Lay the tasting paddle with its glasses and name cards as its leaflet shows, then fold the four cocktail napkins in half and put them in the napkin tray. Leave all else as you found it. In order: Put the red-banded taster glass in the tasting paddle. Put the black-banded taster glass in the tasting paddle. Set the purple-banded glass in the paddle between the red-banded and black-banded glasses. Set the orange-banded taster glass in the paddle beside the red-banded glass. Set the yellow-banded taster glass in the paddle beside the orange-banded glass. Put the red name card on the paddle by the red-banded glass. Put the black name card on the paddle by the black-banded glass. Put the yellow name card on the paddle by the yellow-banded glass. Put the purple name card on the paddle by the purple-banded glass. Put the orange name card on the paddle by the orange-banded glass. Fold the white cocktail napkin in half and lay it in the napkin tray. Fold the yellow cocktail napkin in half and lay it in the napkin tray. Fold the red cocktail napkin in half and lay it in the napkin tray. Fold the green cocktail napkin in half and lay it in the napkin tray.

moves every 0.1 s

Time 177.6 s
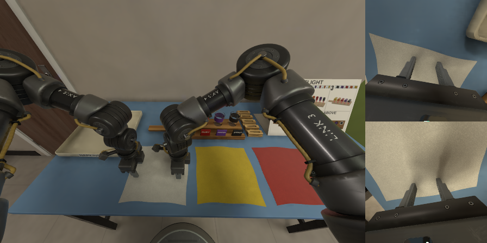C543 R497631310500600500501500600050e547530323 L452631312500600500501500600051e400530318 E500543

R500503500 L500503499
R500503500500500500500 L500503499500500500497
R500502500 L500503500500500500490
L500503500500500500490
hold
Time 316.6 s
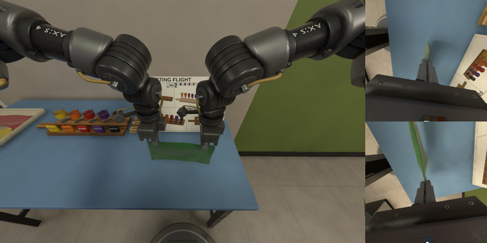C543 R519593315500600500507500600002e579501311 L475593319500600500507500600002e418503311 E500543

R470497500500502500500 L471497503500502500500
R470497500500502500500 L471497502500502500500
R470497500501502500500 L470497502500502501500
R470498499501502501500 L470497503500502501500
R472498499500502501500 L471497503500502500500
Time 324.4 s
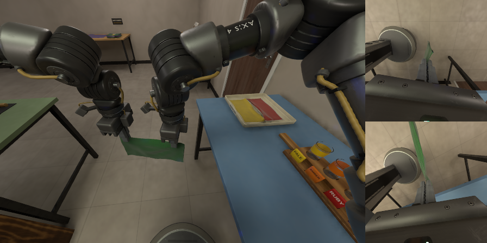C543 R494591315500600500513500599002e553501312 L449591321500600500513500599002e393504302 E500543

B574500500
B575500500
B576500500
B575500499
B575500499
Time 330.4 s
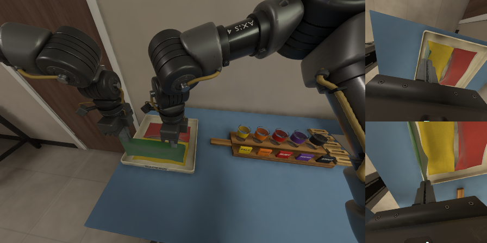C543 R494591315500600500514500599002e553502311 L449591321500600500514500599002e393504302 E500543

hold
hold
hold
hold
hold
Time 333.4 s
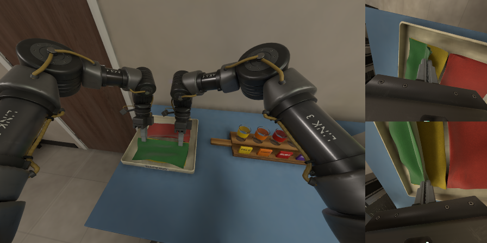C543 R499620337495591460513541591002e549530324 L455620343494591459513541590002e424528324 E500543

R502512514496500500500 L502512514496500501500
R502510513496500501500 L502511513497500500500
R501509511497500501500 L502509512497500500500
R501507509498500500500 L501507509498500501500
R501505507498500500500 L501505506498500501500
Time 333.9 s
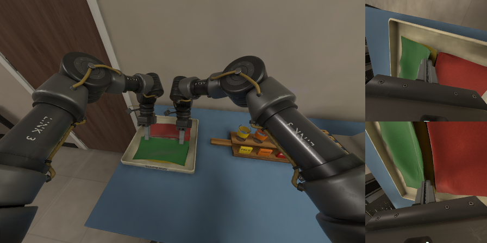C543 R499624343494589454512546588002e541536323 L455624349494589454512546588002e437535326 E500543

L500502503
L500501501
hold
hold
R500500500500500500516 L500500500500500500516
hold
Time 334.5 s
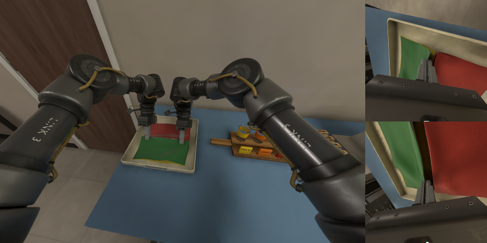C543 R500625343494588454512547588002e540537323 L456625349494588454512547587002e440536327 E500543

hold
hold
hold
hold
R501492504 L501493503
R502482508 L501485507e513489497
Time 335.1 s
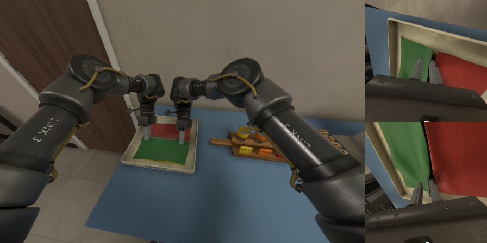C543 R500624344494588453512547587018e539537323 L456624350494588453512547587018e441536326 E500543

R503472510501500500503 L501477510
R504468507503500500515 L500472509501500500509e517493497
R505467499508501499500 L498471504505500499500
R507467491514501497528 L495472498509500499516e459470493
R507467484517500497500 L491472492512500499500e443458486
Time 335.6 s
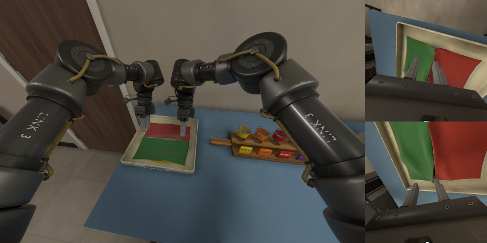C543 R502608345495593464514537592046e546522320 L454611353494591459512541590038e437526324 E500543

R507467480517499498515 L491472487514501498511e443458481
R513469478514500498500 L491472486515500497500e443463477
R518473478511500498517 L490473487515500497519
R522478477508500499500 L487474488512500498500
R526479476506500499518 L483473488509500498525
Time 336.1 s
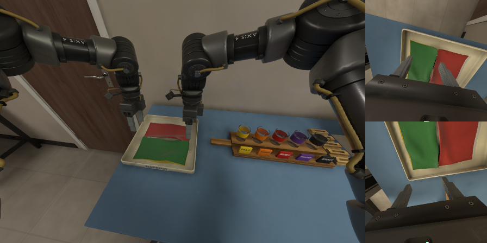C543 R509594334498599488514513598076e566507316 L449597347498599484514517598068e411509313 E500543

R528480475506500499500 L482474488508500499500
R527480476505500499514 L481474489508500499521
R524482477505500499500 L482477490507500499500
R521484481504500499506 L484480491505500499509
R517488485503500499500 L487485493504500500500
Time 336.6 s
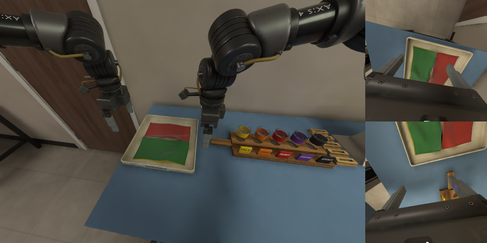C543 R522584323499600498514502599110e582498308 L440585341500600497514503599110e396502302 E500543

R513491489502500499500 L491489495503500500500
R507495494 L496494498
L499498499
L500500500500500500500
hold
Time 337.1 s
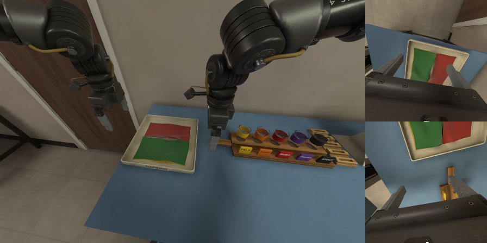C543 R526581320500600500514500599110e585496306 L438582340500600500514500599110e393500298 E500543

hold
R495507496500500504491
R490515492501500508474
R485524488502500513500
R481528486502500516473e517525512
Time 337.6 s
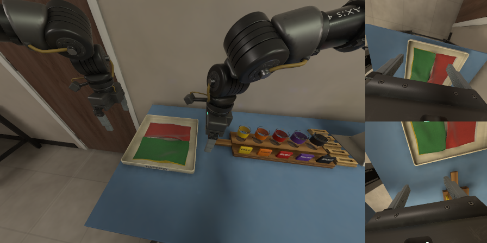C543 R522587317490599502514500599084e589501309 L438582340500600500514500599110e393500298 E500543

R479531484502500517500
R478530483503500517480
R478531483503500518500
R478531483502500518480
R479530483502500518500
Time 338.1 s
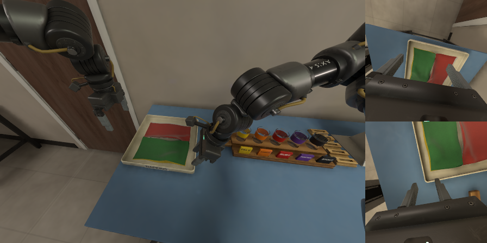C543 R511603308461592506514500599037e595519317 L438582340500600500514500599110e393500298 E500543

R479529483502500518484
R481526485502500516500
R484523487502500514493
R487518490502500511500
R491513492501500508500
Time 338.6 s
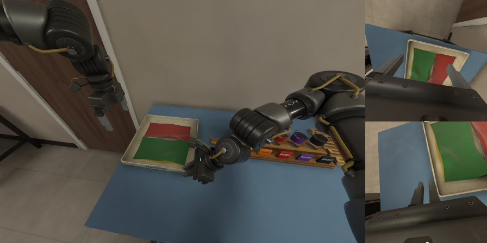C543 R502615302440579508514501599013e598545323 L438582340500600500514500599110e393500298 E500543

R495507495501500505500
hold
hold
hold
R504495502499500496510e493479501
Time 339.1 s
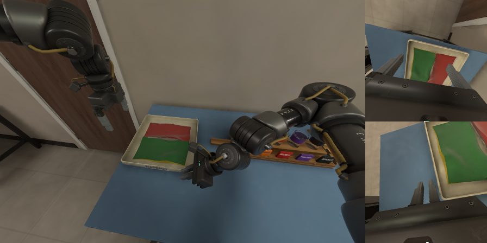C543 R500618300435575509514500599013e600551323 L438582340500600500514500599110e393500298 E500543

R509489503499500492527
R514481505498500487500
R518477505498500484533
R519474506498500483500
R520474506497500482521
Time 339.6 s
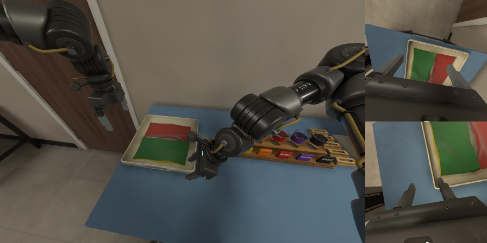C543 R508608302453588507514500599057e594526320 L438582340500600500514500599110e393500298 E500543

R521473506497500482500
R520473506497500482520
R520473506498500482500e486458481
R520473506498500482515e485461481
R518476506498500484500e486470484
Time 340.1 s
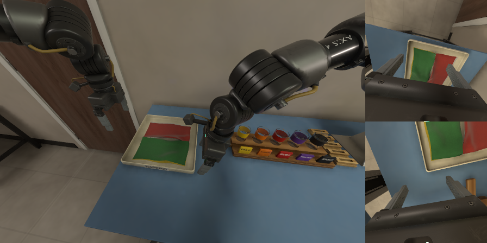C543 R518594306482598503514500599103e588503311 L438582340500600500514500599110e393500298 E500543

R516479505498500486507e487476486
R513484504498500489500
R509488503498500492500
R505493502499500495500
hold
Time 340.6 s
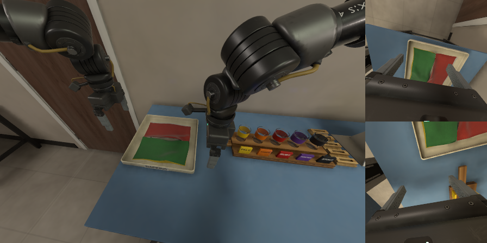C543 R524587307499600500514500599110e583495306 L438581340500600500514500599110e393500298 E500543

hold
R500500500
hold
hold
hold
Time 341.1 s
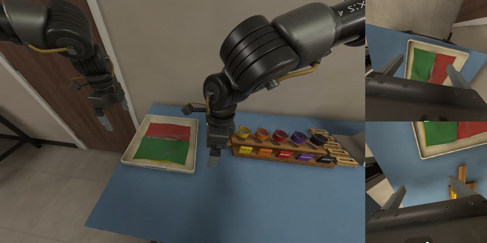C543 R524586308500600500514500599110e583495306 L438581340500600500514500599110e393500298 E500543

hold
hold
hold
hold
hold
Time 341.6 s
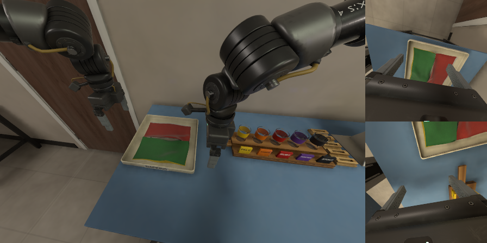C543 R524586308500600500514500599110e583495306 L438581340500600500514500599110e393500298 E500543

done
